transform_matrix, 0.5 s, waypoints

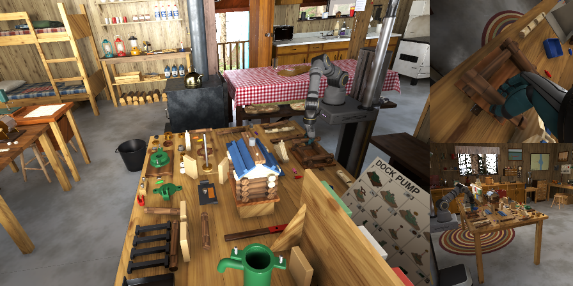R 400 340 872, 2 -51 -86, 4 86 -51, 22, tips 13 21 104, 18 55 105, 4 57 105. Base. Camera 1013 1437 1545, -8 -87 -49, -99 12 -6
matrix: -0.999 0.043 0.017 0.400 0.028 0.858 -0.513 0.340 -0.037 -0.512 -0.858 0.872; gripper: 0.022; thumb: 0.013 0.021 0.104; index: 0.018 0.055 0.105; middle: 0.004 0.057 0.105
base: 0.000 0.000 0.000

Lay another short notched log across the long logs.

matrix: -0.999 0.049 0.010 0.399 0.037 0.864 -0.503 0.340 -0.033 -0.502 -0.864 0.847; gripper: 0.007; thumb: 0.014 0.037 0.100; index: 0.018 0.045 0.102; middle: 0.003 0.051 0.102
